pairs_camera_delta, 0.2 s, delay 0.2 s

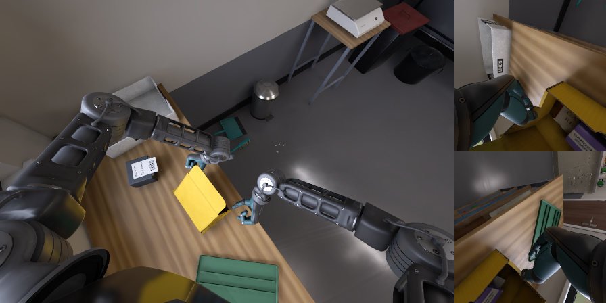R 42 243 713, -78 28 56, 40 91 10, 19, tips 15 23 124, 15 70 125, 6 43 74, -10 41 66. L -154 103 791, -39 85 35, 60 52 -61, 0, tips 17 -37 124, 17 -51 125, 6 -45 63, -10 -43 56. Base. Head 26 69. Camera 896, 0 -36 -93

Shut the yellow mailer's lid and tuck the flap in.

R: position x=+25 y=+1 z=-25 rotation rx=+14.7 ry=-11.6 rz=+1.1 grip=+1 thumb thumb_x=+0 thumb_y=-1 thumb_z=+0 index index_x=+0 index_y=+1 index_z=+0 middle middle_x=+0 middle_y=+0 middle_z=+0 ring ring_x=+0 ring_y=+0 ring_z=+0 | L: position x=+0 y=+1 z=+0 rotation rx=-0.2 ry=+0.0 rz=+0.0 grip=+1 thumb thumb_x=+3 thumb_y=-19 thumb_z=-8 index index_x=+2 index_y=+13 index_z=-5 middle middle_x=+0 middle_y=+0 middle_z=+0 ring ring_x=+0 ring_y=+0 ring_z=+0
